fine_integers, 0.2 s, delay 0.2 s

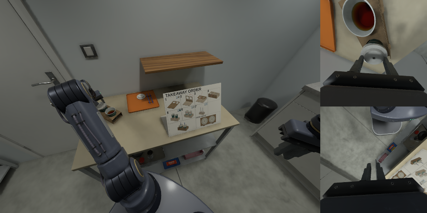R 356 -233 318, 0 0 -100, 0 100 0, 14. L 327 734 109, 28 25 -93, -90 40 -17, 58. Base. Camera 42 42 665, 62 35 -70, 49 -87 0
35602,-23322,31787,-24,-31392,-14,1441,32730,73367,10883,-15374,22950,697,5821,0,0,0

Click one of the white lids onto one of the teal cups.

35581,-23309,31796,-24,-31393,-26,1441,33444,73076,10386,-15408,23466,1895,5552,-4,2,-3
